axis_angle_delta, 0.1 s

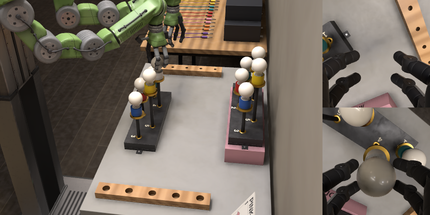R 482 167 259, 0 0 -100, -58 81 0, 47, tips 18 -32 147, 18 31 146, -18 31 147, -18 -31 146. L 513 404 250, 0 0 -100, 49 87 0, 46, tips 19 31 147, 18 -31 146, -18 -31 146, -18 31 147. Base. Camera 844 -1428 1121, -18 81 -56, 98 19 -4

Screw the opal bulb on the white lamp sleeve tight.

right position: 0.0 0.0 0.0; rotation: 0.02 0.06 -1.00 0.3; gripper: 4.4; thumb: 0.0 0.3 0.0; index: 0.0 -0.2 0.0; middle: 0.0 -0.3 0.0; ring: 0.0 0.2 0.0
left gripper: 4.6; index: 0.0 0.0 0.0; middle: 0.0 0.1 0.0; ring: 0.0 0.0 0.0
base: 0.0 0.0 0.0
